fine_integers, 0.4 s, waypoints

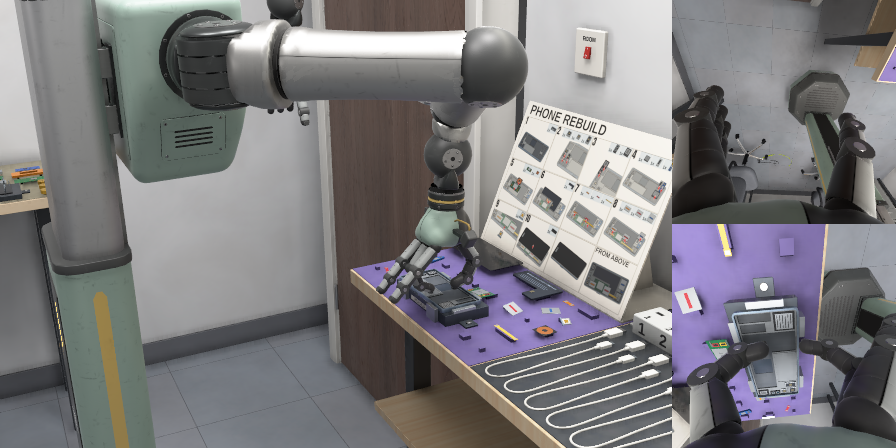R 425 -212 45, -6 -3 -100, -100 0 6, 31, tips 0 -25 129, 23 103 129, 0 24 131, -23 102 129. L 379 347 255, 0 0 -100, 0 -100 0, 126, tips 0 76 145, 23 -74 147, 0 -74 147, -23 -74 147. Base. Camera -226 -1324 632, 36 87 -34, 92 -40 -4
42498,-21168,4494,21783,-21707,-344,3136,0,-2533,12868,2303,10266,12915,0,2373,13080,-2303,10246,12928,37907,34749,25509,-31400,-13,25,12610,0,7574,14486,2303,-7403,14656,0,-7403,14656,-2303,-7403,14656,0,0,0

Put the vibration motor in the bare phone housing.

45807,-6194,4575,21083,-19785,2589,3410,0,-2698,12876,2303,10260,12956,0,2463,13073,-2303,10272,12896,37927,34961,25435,-31407,-14,36,12610,0,7574,14486,2303,-7403,14656,0,-7403,14656,-2303,-7403,14656,2,14,-1
